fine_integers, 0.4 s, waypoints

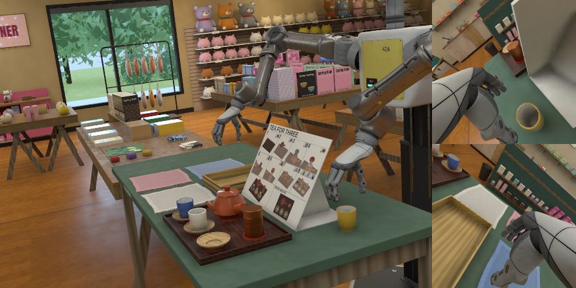R 572 -467 165, 0 0 -100, 100 1 0, 77, tips 11 4 134, 25 97 136, 7 97 136, -11 98 132. L 537 315 126, 0 0 -100, -100 3 0, 83, tips 11 -2 134, 25 -100 136, 6 -101 135, -12 -102 132. Base. Camera 1317 1382 593, -34 -92 -21, -92 37 -11
57213,-46685,16458,22053,22322,9,7675,1103,437,13382,2510,9746,13589,692,9719,13550,-1117,9765,13156,53668,31526,12646,21879,-22533,19,8252,1057,-169,13403,2523,-10014,13585,634,-10067,13515,-1167,-10152,13150,0,0,0

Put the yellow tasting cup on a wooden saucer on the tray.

57244,-46707,16415,22063,22334,-12,7736,1136,443,13386,2508,9762,13588,689,9734,13552,-1105,9712,13150,52766,28918,7788,21869,-22543,22,8266,1103,-150,13408,2520,-10031,13583,631,-10084,13517,-1163,-10168,13149,-10,2,0
